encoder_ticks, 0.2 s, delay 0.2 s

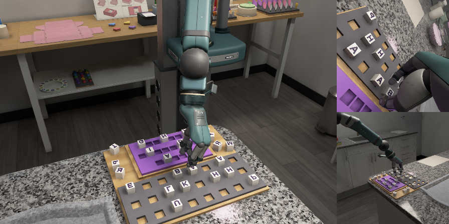R joints 25 39 93 16 -35, 624 -264 63, -15 -31 -94, 98 5 -17, 16, tips 15 25 125, 15 68 126, 6 44 74. Torso joints 682. Base. Camera 1143 -484 561, -80 26 -54, 31 95 0
2327,2495,3107,2231,1655,16,15,25,125,15,68,126,6,44,74,682,0,0,2048

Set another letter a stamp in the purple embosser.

2309,2513,3084,2240,1665,15,15,25,125,15,69,125,6,44,74,682,0,0,2048
